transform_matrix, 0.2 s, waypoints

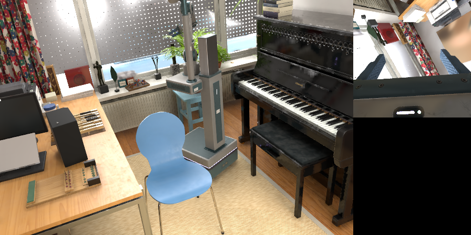R 403 -136 472, 64 66 -39, -51 75 42, 110. Base. Camera -1743 1849 1039, 67 -60 -44, -70 -70 -12
matrix: -0.567 -0.512 0.645 0.403 0.069 0.751 0.657 -0.136 -0.821 0.417 -0.391 0.472; gripper: 0.110
base: 0.000 0.000 0.000

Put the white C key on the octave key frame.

matrix: -0.568 -0.512 0.645 0.404 0.069 0.751 0.657 -0.136 -0.820 0.417 -0.391 0.472
base: 0.011 0.001 0.114
